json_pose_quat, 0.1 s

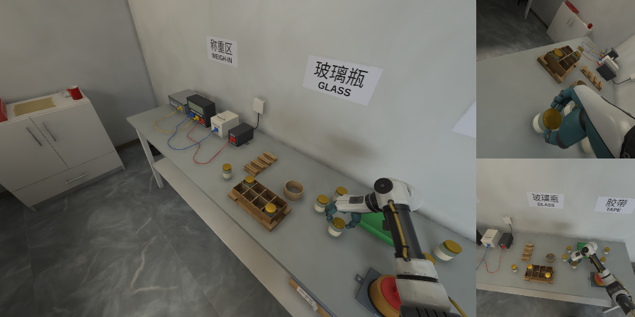R 501 -330 75, 0 0 -100, 46 89 0, 43, tips 15 16 124, 24 75 126, 7 74 126, -10 40 66, -21 39 60. Base. Camera 88 2 705, 76 6 -65, 7 -100 0
{"arm": {"position": [0.501, -0.330, 0.075], "rotation": [0.002, -0.235, -0.972, 0.000], "gripper": 0.043, "thumb": [0.015, 0.016, 0.124], "index": [0.024, 0.075, 0.126], "middle": [0.007, 0.074, 0.126], "ring": [-0.010, 0.040, 0.066], "little": [-0.021, 0.039, 0.060]}, "base": [0.000, 0.000, 0.000]}

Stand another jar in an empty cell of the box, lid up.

{"arm": {"position": [0.501, -0.330, 0.073], "rotation": [0.001, -0.234, -0.972, 0.002], "gripper": 0.035, "thumb": [0.015, 0.018, 0.124], "index": [0.024, 0.070, 0.126], "middle": [0.007, 0.070, 0.126], "ring": [-0.010, 0.040, 0.065]}}
